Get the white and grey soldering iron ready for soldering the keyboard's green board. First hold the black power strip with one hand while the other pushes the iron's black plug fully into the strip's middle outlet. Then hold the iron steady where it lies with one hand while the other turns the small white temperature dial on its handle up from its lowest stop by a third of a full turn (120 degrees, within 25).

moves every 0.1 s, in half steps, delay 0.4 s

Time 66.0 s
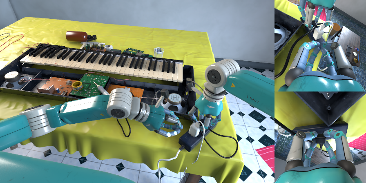C541 R562623350500600500598500478028t500481622i521500622m500522622r478500623e594566286 L536619341587550500546421458007t500511623i510500623m500490623r490500623e422616342

hold
hold
hold
hold
hold
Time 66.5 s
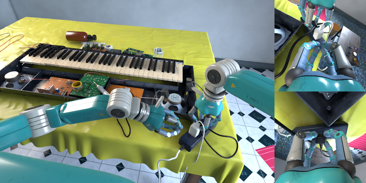C541 R562623350500600500598500478028t500481622i521500622m500522622r478500623e594566286 L536619341587550500546421458007t500511623i510500623m500490623r490500623e422616342

hold
hold
hold
hold
hold
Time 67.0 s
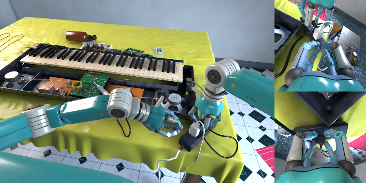C541 R562623350500600500598500478028t500481622i521500622m500522622r478500623e594566286 L536619341587550500546421458007t500511623i510500623m500490623r490500623e422616342

hold
R499496498
hold
hold
hold
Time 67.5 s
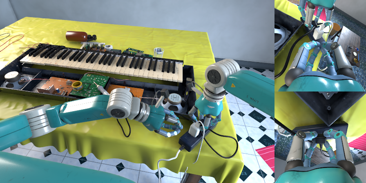C541 R562623350500600500598500478028t500481622i521500622m500522622r478500623e594566286 L536619341587550500546421458007t500511623i510500623m500490623r490500623e422616342

hold
hold
hold
hold
hold
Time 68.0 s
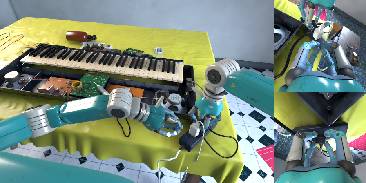C541 R562623350500600500598500478028t500481622i521500622m500522622r478500623e594566286 L536619341587550500546421458007t500511623i510500623m500490623r490500623e422616342

R499498498 L515502495
L529508492
L537510488
L537512488
L528520493
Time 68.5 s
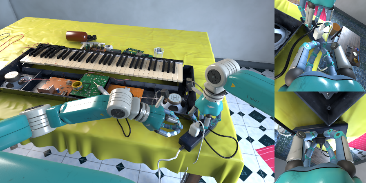C541 R562623350500600500598500478028t500481622i521500622m500522622r478500623e594566286 L539620341587550500545421458007t500511623i510500623m500490623r490500623e423615342

L513522495
L504514498
hold
L499498498
hold
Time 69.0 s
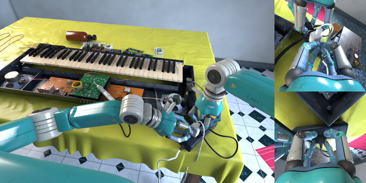C541 R562623350500600500598500478028t500481622i521500622m500522622r478500623e594566286 L546625339587550500546422458007t500511623i510500623m500490623r490500623e429615338

hold
L499500498
L499504498
L499508498
L499508498
L499506498
L499506498
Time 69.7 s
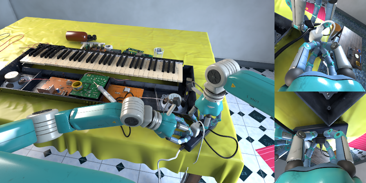C541 R562623350500600500598500478028t500481622i521500622m500522622r478500623e594566286 L546626339587550500546421458007t500511623i510500623m500490623r490500623e429616338

Lm500497501
hold
Lm500494502
hold
Lm500493503
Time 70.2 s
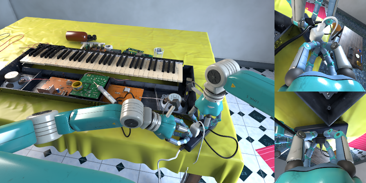C541 R562623350500600500598500478028t500481622i521500622m500522622r478500623e594566286 L545627339587550500545422458003t500511623i511500623m500494621r489500623e429617337

Lm500492503
Lm500491504
hold
L501504497m500490504
hold
Ri484500493 L501504497m500489504
R499496498t500506497i489500495m500488495r512500495
R499494498t500499500i497500499m500497499r503500499 Lm500488504
R499484498t500495501i503500501m500503501r497500500 L501502497
R499476498t500495501i504500501m500503501 Lm500487504
R499472498t500495500m500503500r496500500
R499472498t500498500i502500500
R499480498m500501500 Lm500488504
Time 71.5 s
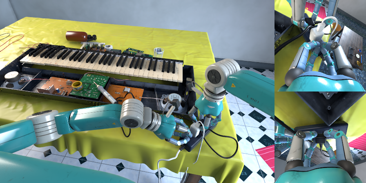C541 R562622350500600500598500478031t500478623i523500623m500523623r478500623e594566286 L545627339587550500545422458005t500511623i510500623m500492623r490500623e429617338

Ri500500499r497500500
Ri499500500r497500501 L500504500
Rt500504500i495500500m500496500r501500501
Rt500512500i488500500m500488500r510500501 Lm500488504
Rt500512500i488500500m500487500r511500501
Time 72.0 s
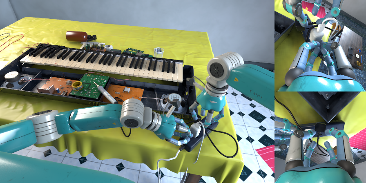C541 R562617350500600500598500478038t500474623i526500623m500526623r476500622e594564286 L546627339587550500545422458007t500511623i510500623m500491623r490500623e429617337

Rt500511500i489500500m500488500r511500500 L500504500
Rt500510496i485500493m500485493r515500493
Rt500503500i496500499m500496499r504500499
Rt500509495i486500492m500486492r514500492
Rt500517489i477500483m500476483r524500483
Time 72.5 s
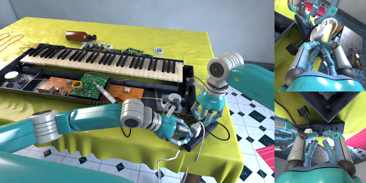C541 R562617350500600500598500478015t500486623i515500624m500515624r485500624e594564286 L546627339587550500545421458007t500511623i510500623m500490623r490500623e429616337

Rt500502499i497500499m500497499r503500499
Rt500502499i496500498m500495498r504500498
Rt500496502i505500503m500504502r495500503
Rt500497502m500504502
R501504497
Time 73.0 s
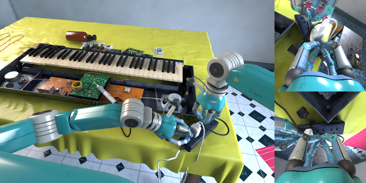C541 R562617350500600500598500478002t500492621i507500621m500507621r493500621e594564286 L546627339587550500545421458008t500511623i510500623m500490623r490500623e429616337

R499510498m500501501
R500512500
R502512499 Lm500490503
R501512497r499500501
R499512498
R500512500
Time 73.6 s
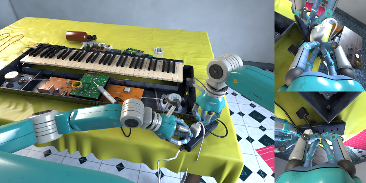C541 R562619350500600500597500478008t500489623i511500623m500511623r490500623e594565286 L546627339587550500545421458008t500511623i510500623m500489623r490500623e429616337

R500512500
R499512498
R499514498
R499516498r497500501
R498516496 L498504501
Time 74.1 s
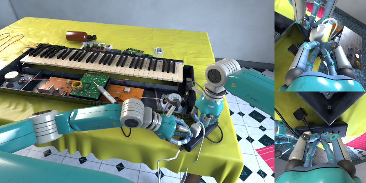C541 R562623350500600500597500478008t500489623i511500623m500510623r490500623e595566286 L546627339587550500545421458008t500511623i510500623m500490623r490500623e429616337

Rr495500502
Lm500491503
Rr494500503 L500504500
Rr493500503
R497506499
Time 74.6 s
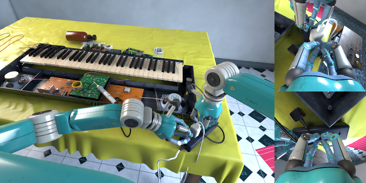C541 R562626350499600500598501478008t500489623i511500623m500510623r492500623e595567286 L546627339587550500545421458008t500511623i510500623m500489623r490500623e429616338

R499510498m500501500r493500502
R498514496
R498516496
R496518497r494500502
R496522497 Lm500492503
R496528497
R496530497
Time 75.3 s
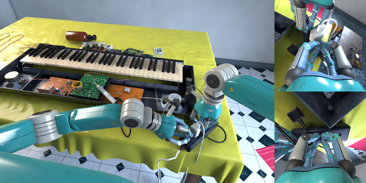C541 R562627350499600500598501478008t500489623i511500623m500510622r490500623e595568286 L546627339587550500545422458008t500511623i510500623m500489623r490500623e429616337

R496532497m500501502
R496534497r494500503 Lm500493502
Lm500494502
hold
Rm500501503r493500504
Lm500494502
Rm500502503
Rm500502503
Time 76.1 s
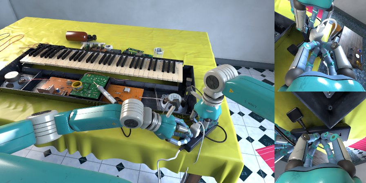C541 R562627350500600500598500478008t500489623i511500623m500510622r490500622e595568287 L546627339587550501545422457008t500511623i510500623m500489624r490500623e429616337

Rr493500504 Lm500495502
R498532496 L498500501
R498516496m500503504 L485482501
R498496496 L469464500
R496466497m500505504 L447456498m500501499
R497440499500498500500t500497500i504500500m500509503r494500501 L427460492m500504498
R489430501500490500500t500488500i512500500m500515500r486500499 L415466491m500505498
R479440502500482500500t500482500i518500501m500517498r482500498 L415472491
R472466503500476500500r489500498 L420476493
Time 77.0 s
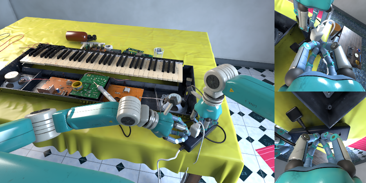C541 R562625350500600499598500478009t500489623i511500623m500511625r484500626e595567286 L539621339586550500546422458012t500511623i510500623m500485625r490500623e424616341

R470488502501472502500i510500500m500508498r495500498 L425476493
R468498503501470502500r500500499 L434478493
R465500502500470500500r500500499 L445484494
R465500502500470500500 L469490496
R466500504500472500500 L490496498
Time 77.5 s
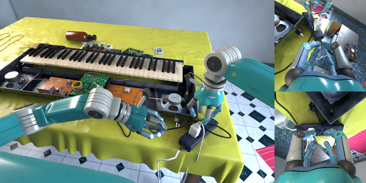C541 R557613351500600500600500496043t500471623i527500624m500528624r470500624e593564289 L516613337587550501545422458008t500511623i510500623m500490623r490500623e406619347

R468500503500474500500
R470500502498476501500r501500500
R476508501499480503500e491498513
R483514502501486502500e494500510
R491508500
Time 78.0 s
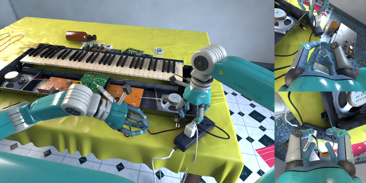C541 R548613352500600499597500523045t500471623i529500623m500529623r470500623e590565295 L509611336587550500546422458007t500511623i510500623m500490623r490500623e400619348

R496502497500498500500
hold
Rr502500500
R499500498
hold
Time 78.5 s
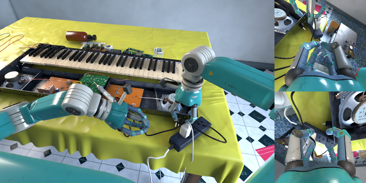C541 R544615352500600499594501534045t500471623i529500623m500529623r470500623e589565297 L509611336587550500546422458007t500511623i510500623m500490623r490500623e400619348

Rr501500500
R500494500t500506500i495500500m500495500r505500500
R503476510501500502500i489500500m500489500r511500500
R510462520501498506500t500506500i490500500m500490500
R531470518503498514500t500506500i495500500m500495500r505500500
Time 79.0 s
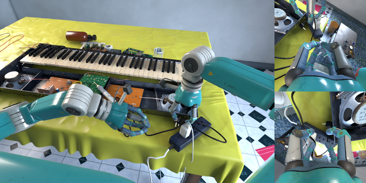C541 R544615352500600499594501535045t500471623i529500623m500529623r471500623e589565297 L509611336587550500546422458007t500511623i510500623m500490623r490500623e400619348

R551486512507496523500t500506498i494500498m500494498r506500498
R553496507513494529500t500516492i479500489m500479489r521500489
R543504501513494529500t500505498i493500497m500493497r507500497
R530510496511494530500t500510496i486500493m500486493r514500493
R521514492511494530500t500493505i511500506m500510506r490500506
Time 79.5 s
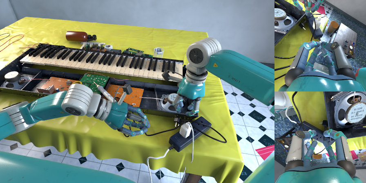C541 R548610356491600500593508536028t500479623i520500623m500520623r480500623e591565293 L509611336587550500546421458007t500511623i510500623m500490623r490500623e400619348

R515518490511494530500t500493504i510500505m500510505r490500505
R515518490512494532500
R516516492512494532500i505500502
R516516492511494530500
R513516491511494526500
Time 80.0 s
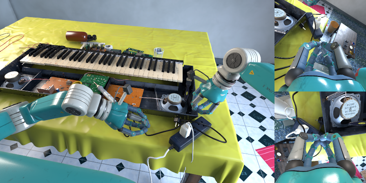C541 R557613356461591510584531545016t500485622i514500621m500514621r487500621e597570281 L509611336587550500546421458007t500511623i510500623m500490623r490500623e400619348

R512514492510496524500
R510512493508496521500
R509508495505496515500
R504502496503498510500
hold
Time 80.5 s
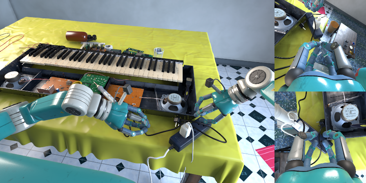C541 R560617354439578515571546553024t500481623i518500623m500518623r482500623e600574274 L509611336587550500546422458007t500511623i510500623m500490623r490500623e400619348

hold
hold
R497496499486514503500
R497494499469532505500e497486504
R496496497451552509500
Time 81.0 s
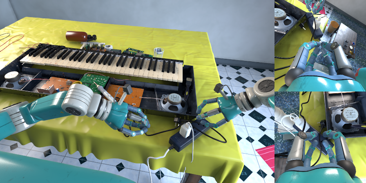C541 R562619353431570517565551556024t500481623i518500623m500518623r482500623e601576273 L509611336587550500546422458007t500511623i510500623m500490623r490500623e400619348

R496496497435568513500
R496498496427576515500
R494498496424580514500
R495498498428576514500
R496498497435568513500
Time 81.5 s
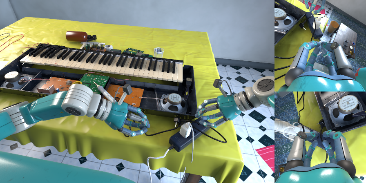C541 R561619353432571517572569498024t500481623i518500623m500518623r482500623e600573273 L509611336587550500546422458007t500511623i510500623m500490623r490500623e401619348

R496502497447554511500
R496508497461540506500
R498516496479522504500
R499522498
R499520498
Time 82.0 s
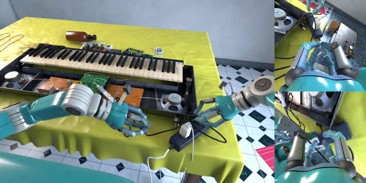C541 R560619353433573516538552423024t500481623i518500623m500518623r482500623e600571273 L509611336587550500546422458007t500511623i510500623m500490623r490500623e401619348

R499516498t500505500i496500500m500496500r503500500
R499508498t500506500i495500500r504500500
R499502498i495500500m500495500r504500500
Rt500502499i497500499m500498499r502500499
Rt500506497i491500496m500491496r508500496
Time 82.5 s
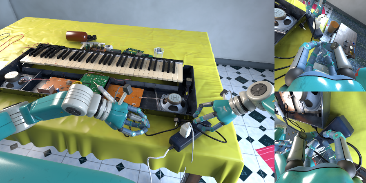C541 R560625353433573516533548418021t500483624i517500623m500517623r483500623e600573274 L509611336587550500546422458007t500511623i510500623m500490623r490500623e401619348

R499500498t500505500i495500500m500496500r504500500
Rt500503501i497500501r502500501
R500500500t500502501i498500501m500499502r500500502
R502500499t500505500i495500500m500496501r503500501
Ri494500500m500495500
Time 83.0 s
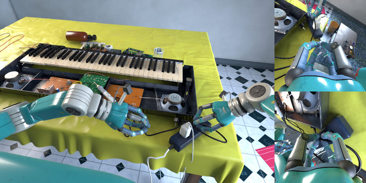C541 R560626353434573516533548419007t500490622i510500622m500510621r489500621e600573274 L509611336587550500546422458007t500511623i510500623m500490623r490500623e401619348

Rt500506499i493500499m500494499r505500500
R499496498t500507499i490500501m500492499r505500500
Rt500508499i496500498m500494499r506500500
Rt500503498m500496497r508500501
Rm500496497r508500501
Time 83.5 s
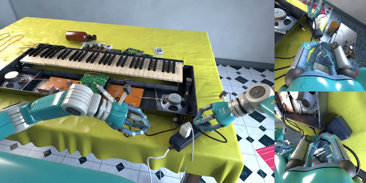C541 R560626353433573516533548419005t500492625i510500625m500510625r491500624e600573274 L509611336587550500546422458007t500511623i510500623m500490623r490500623e401619348

Rt500507496i489500496m500489495r509500498
Rt500515493i479500491m500481490r514500489
Rt500521488i470500483m500473483r521500481
Rt500523486i468500479m500470480r526500478
Rm500471480r525500480
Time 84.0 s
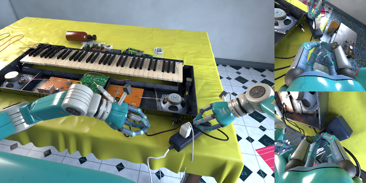C541 R560626353433573516533548419004t500493625i510500627m500510625r495500627e600573274 L509611336587550500546422458007t500511623i510500623m500490623r490500623e401619348

hold
R499496498502498499500
R496492497507492496500
R496486496514488493500
R493480495521482489500
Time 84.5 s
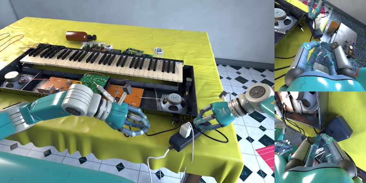C541 R560626353433573516533548419000t500495625i507500627m500509625r495500624e600573274 L509611336587550500546422458007t500511623i510500623m500490623r490500623e401619348

R493480495523480488500
R493484495523478488500e499482489
R494486496523478488500e499486494
R495486498523478488500
R494490496524478490500
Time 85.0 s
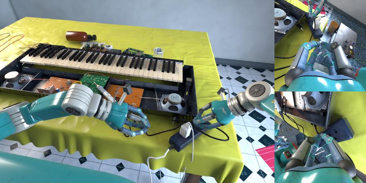C541 R558623352437575518547556431000t500495625i507500627m500509625r495500624e600572272 L509611336587550500546421458007t500511623i510500623m500490623r490500623e401619348

R495492498525478492500
R493492499525478492500
R493492499525478492500
R494492501525478492500
R496494500525478492500
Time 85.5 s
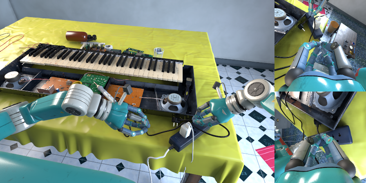C541 R557621352441577523566563460000t500495625i507500627m500509625r495500624e600569270 L509611336587550500546421458007t500511623i510500623m500490623r490500623e400619348

R496496500526478494500
R494496501524478495500
R494496501525478496500
R494496501527476495500
R496496500527476495500
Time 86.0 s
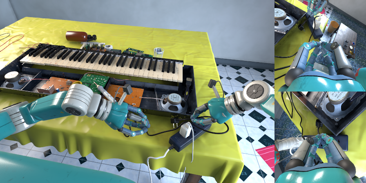C541 R555620352441576528576564488000t500495625i507500627m500509625r495500624e601569267 L509611336587550500546421458007t500511623i510500623m500490623r490500623e400619348

R496498500525478496500
R495498503525478496500
R495498503523478497500
R496498502521478498500
R496498502520482499500
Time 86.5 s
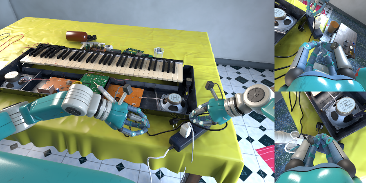C541 R554619353437571533578558523000t500495625i507500627m500509625r495500624e601571266 L509611336587550500546422458007t500511623i510500623m500490623r490500623e400619348

R496498502518486500500
hold
R499498498502498499500
hold
hold
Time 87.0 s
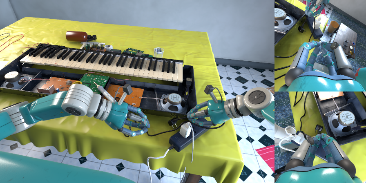C541 R553619354433565534573551546000t500495625i507500627m500509625r495500624e601573266 L509611336587550500546422458007t500511623i510500623m500490623r490500623e400619348

R499496498506492504500
R499496498512484505500
R500496500514480506500e500512509
R498496501516476510500
R497496499518474509500
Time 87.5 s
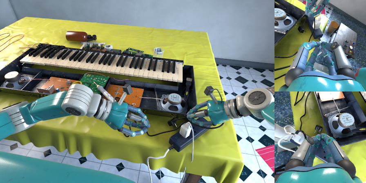C541 R553619354431564534571550549000t500495625i507500627m500509625r495500624e601573266 L509611336587550500546421458007t500511623i510500623m500490623r490500623e400619348

R499496498518474509500
R497494499518474509500
R498496501518476509500
R498496501518476509500e496518520
R497496499518474509500
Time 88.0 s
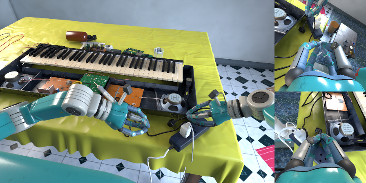C541 R552619354420554526554546571000t500495625i507500627m500509625r495500624e601578270 L509611336587550500546422458007t500511623i510500623m500490623r490500623e401619348

R498496501518474509500
R498496501517474507500
R497496499517474507500
R496494502518474509500
R498494501518474509500
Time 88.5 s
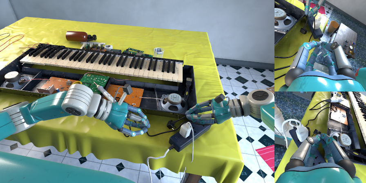C541 R551618354410543512528535589000t500495625i507500627m500508625r495500624e600585276 L509611336587550500546422458007t500511623i510500623m500490623r490500623e401619348

R498496501517476507500e486534530
R496500500515478504500
R493506499512482496500e488528520
R491510500507488487500
R491516500504494482500
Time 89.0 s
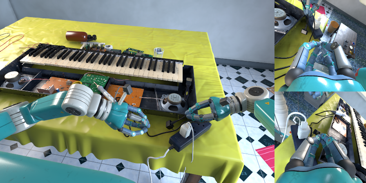C541 R551618355407536496504520598000t500496625i507500627m500508625r495500624e597592284 L509611336587550500546421458007t500511623i510500623m500490623r490500623e401619348

R491514500504498480500
R493510499503500483500
R496504497502500490500
R499500498
hold
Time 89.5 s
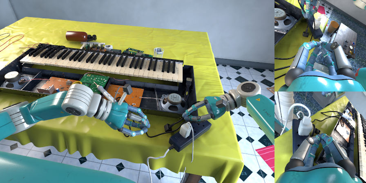C541 R549622355412547491498515599000t500496625i507500627m500508625r495500624e595595287 L509611336587550500546422458007t500511623i510500623m500490623r490500623e401619348

hold
R497492499
R496486500
R492482502500504500500
R489482501500510500500
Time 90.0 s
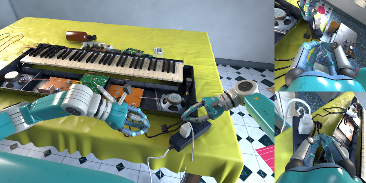C541 R549622355414551491499515599000t500496625i507500627m500508625r495500624e596594287 L509611336587550500546422458007t500511623i510500623m500490623r490500623e401619348

R491490500500514500500
R493502499500514500500
R494508501500508500500
R497510499
hold
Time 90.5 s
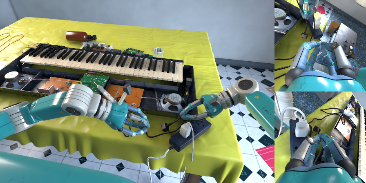C541 R547620356414551497505515599000t500496625i507500627m500508625r495500624e597592285 L509611336587550500546421458007t500511623i510500623m500490623r490500623e401619348

hold
hold
R500492500499500507500
R501484502498500514500
R499478503497498521500
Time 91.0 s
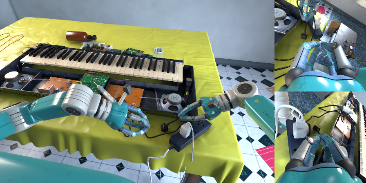C541 R546622356414551500508515599000t500496625i507500627m500508625r495500624e597593284 L509611336587550500546422458007t500511623i510500623m500490623r490500623e401619348

R498476501497498524500
R498476501496498522500e492532506
R498480501498498519500e490536507
R498494501499500507500e493526504
R497508499500500496500e496512502
